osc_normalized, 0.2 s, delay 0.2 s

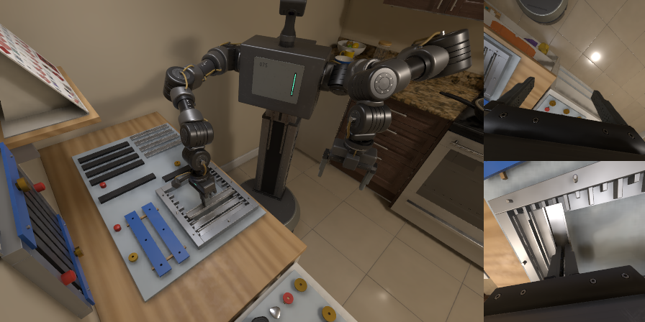R 637 -66 907, 7 15 -99, -42 -89 -16, 4. L 518 345 1119, 0 0 -100, 0 100 0, 110. Base. Camera 1106 262 1621, -69 -28 -66, -41 91 4

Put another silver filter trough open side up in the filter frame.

[-0.005, -0.006, -0.027, 0.000, 0.000, 0.000, 0.84, 0.000, 0.000, 0.000, 0.000, 0.000, 0.000, -1.00, 0.000, 0.000, 0.000]
